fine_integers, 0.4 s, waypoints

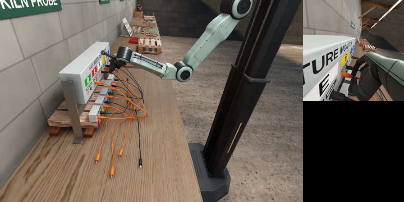R 730 -56 211, 47 -24 -85, -7 -97 24, 0, tips 22 45 128, 29 65 130, 8 54 76, -13 51 68. Base. Camera 491 940 622, -3 -85 -53, -100 0 6
72976,-5604,21144,28045,-165,7065,0,2230,4537,12765,2861,6481,13018,843,5379,7610,-1343,5126,6752,0,0,0

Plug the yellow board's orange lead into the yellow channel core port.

74907,-5208,21246,28055,-29,7140,0,2405,6143,11972,2799,4821,12012,843,5379,7709,-1339,5096,6794,16,0,4
